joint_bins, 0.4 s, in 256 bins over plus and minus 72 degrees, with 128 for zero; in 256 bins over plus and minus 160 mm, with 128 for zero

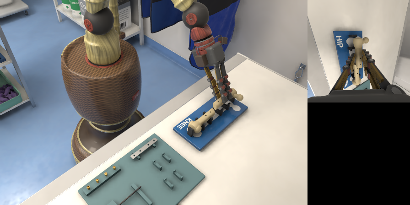R joints 10 6 12 114 -17 15 114, 640 -129 83, 52 -17 -84, 79 -26 55, 24. Torso joints 42. Base. Camera 757 -825 730, -34 61 -72, 88 48 0

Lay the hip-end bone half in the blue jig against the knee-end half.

128 129 130 128 125 126 131 1 128 128 128 128
